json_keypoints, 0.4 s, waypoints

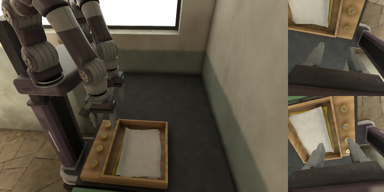R 336 -346 212, 0 1 -100, -100 -1 0, 60. L 333 -183 210, -1 1 -100, -100 0 1, 60. Base. Camera 542 -785 687, -10 79 -61, 99 11 -2
{"right": {"points": [336.3, -346.2, 331.5, 376.5, -345.2, 211.5, 296.1, -345.9, 211.6]}, "left": {"points": [334.3, -184.5, 330.1, 293.7, -183.4, 210.4, 373.3, -183.1, 209.8]}, "base": [0.0, 0.0, 0.000]}

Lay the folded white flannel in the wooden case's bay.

{"done": true}
